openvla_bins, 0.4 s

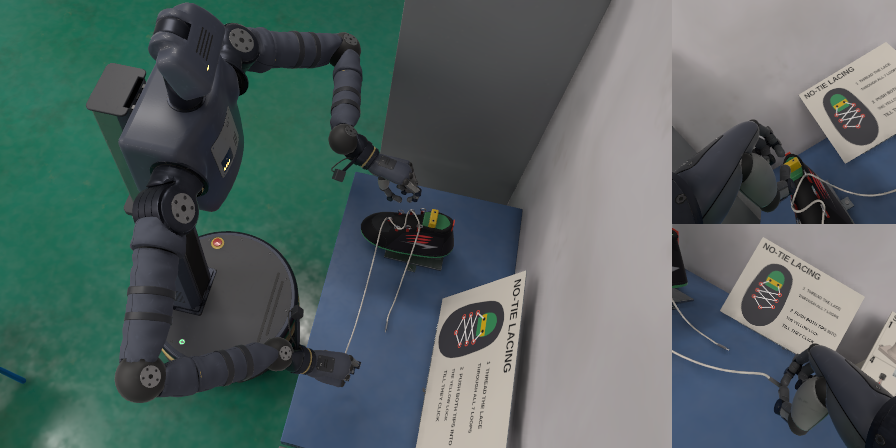R 22 343 1600, 25 33 91, 95 8 -29, 0, tips 17 37 106, 19 51 108, 6 45 64, -10 43 57, -22 42 52. L 173 -54 1640, 37 70 62, -85 -1 52, 4, tips 17 -33 107, 18 -62 108, 6 -43 74, -10 -40 66, -21 -39 59. Base. Camera 1637, 4 -49 -87

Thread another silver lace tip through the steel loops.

142 91 83 117 159 114 0 128 128 128 128 128 128 128 128 128 128 128 128 128 128 128 129 123 116 127 130 127 11 128 128 128 128 128 128 128 128 128 128 128 128 128 128 128 128 128 128
